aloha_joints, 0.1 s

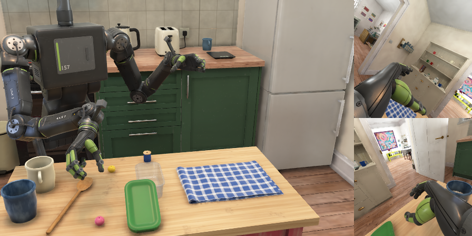R joints 35 11 -40 89 -29 -88 126, 631 -175 157, 77 7 -64, 18 -98 10, 45, tips 15 17 124, 24 77 125, 6 77 125, -10 41 66, -21 39 60. L joints -10 23 41 136 68 -47 49, 416 337 359, 70 -70 -14, -71 -64 -30, 96, tips 15 12 123, 21 -106 124, 4 -106 125, -13 -107 122, -28 -104 102. Torso joints 427. Camera 1485 -486 674, -75 55 -37, 59 81 0
[-0.182, 0.395, 0.718, 2.366, 1.191, -0.818, 0.864, 1.00, 0.015, 0.012, 0.123, 0.021, -0.106, 0.124, 0.004, -0.106, 0.125, -0.013, -0.107, 0.122, -0.028, -0.104, 0.102, 0.619, 0.197, -0.690, 1.556, -0.513, -1.541, 2.199, 0.47, 0.015, 0.017, 0.124, 0.024, 0.077, 0.125, 0.006, 0.077, 0.125, -0.010, 0.041, 0.066, -0.021, 0.039, 0.060, 0.427]

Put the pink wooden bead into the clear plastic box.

[-0.183, 0.394, 0.718, 2.365, 1.193, -0.816, 0.860, 1.00, 0.015, 0.012, 0.123, 0.021, -0.106, 0.124, 0.004, -0.106, 0.125, -0.013, -0.107, 0.122, -0.028, -0.104, 0.102, 0.645, 0.142, -0.713, 1.342, -0.534, -1.499, 2.261, 0.47, 0.015, 0.017, 0.124, 0.024, 0.077, 0.125, 0.006, 0.077, 0.125, -0.010, 0.041, 0.067, -0.021, 0.039, 0.060, 0.427]
